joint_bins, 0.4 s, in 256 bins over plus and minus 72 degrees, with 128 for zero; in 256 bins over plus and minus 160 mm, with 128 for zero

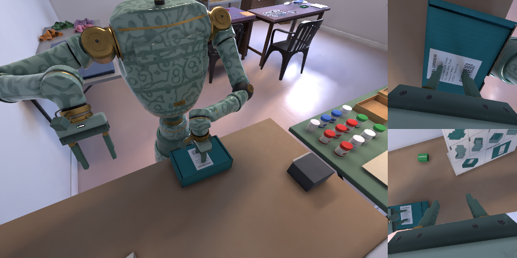R joints 41 82 -29 137 98 -98 81, 406 -345 313, 48 0 -88, -1 -100 0, 64. L joints 49 8 -71 94 86 -124 24, 384 -11 85, 4 1 -100, -100 5 -4, 46. Torso joints 379. Base. Camera 778 -226 723, -62 29 -72, 45 89 -2

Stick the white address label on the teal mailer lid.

128 128 128 129 128 128 129 148 130 129 128 135 140 118 139 107 128 128 128 128
